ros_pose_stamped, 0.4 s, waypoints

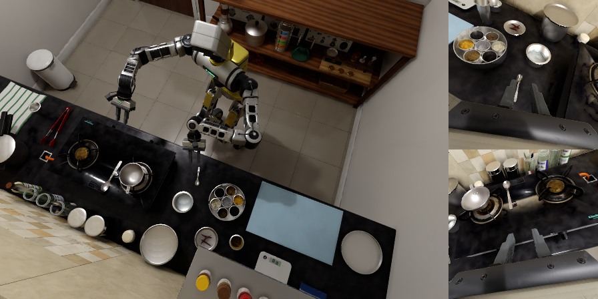R 628 -154 236, 68 21 -70, 30 -96 0, 36. L 520 267 165, 55 44 -71, 62 -78 0, 28. Base. Camera 654 615 1309, -24 -23 -94, -68 74 -1
right_pose: {position: {x: 0.6279, y: -0.1541, z: 0.2362}, orientation: {x: -0.912, y: -0.138, z: -0.381, w: 0.057}}
right_gripper: {position: 0.0358}
left_pose: {position: {x: 0.5205, y: 0.2667, z: 0.1652}, orientation: {x: -0.873, y: -0.303, z: -0.361, w: 0.125}}
left_gripper: {position: 0.0277}
base: {forward: 0.0000, left: 0.0000, turn_left: 0.000}

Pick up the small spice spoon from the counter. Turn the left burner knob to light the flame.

right_pose: {position: {x: 0.5725, y: -0.0583, z: 0.1368}, orientation: {x: -0.846, y: -0.239, z: -0.458, w: 0.129}}
right_gripper: {position: 0.0328}
left_pose: {position: {x: 0.5103, y: 0.2599, z: 0.0828}, orientation: {x: -0.871, y: -0.310, z: -0.360, w: 0.128}}
